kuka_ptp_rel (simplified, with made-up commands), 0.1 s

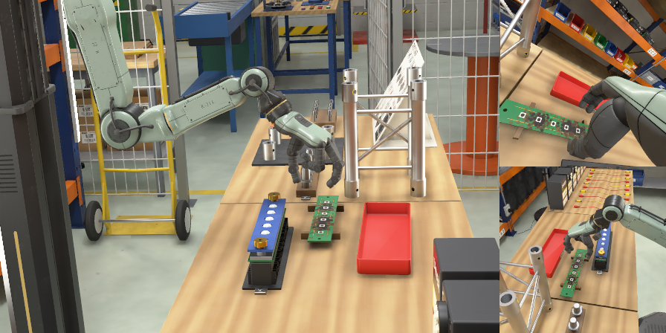R joints 4 3 110 -11 -77 16, 590 -53 122, 1 -1 -100, 94 -35 1, 69, tips 19 13 148, 31 100 150, 8 100 150, -13 48 79. Torso joints 741. Camera 616 -1909 736, -9 95 -30, 100 8 -6

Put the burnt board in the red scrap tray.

PTP_REL {A1 0.91, A2 0.40, A3 -2.39, A4 3.27, A5 2.29, A6 -5.09}
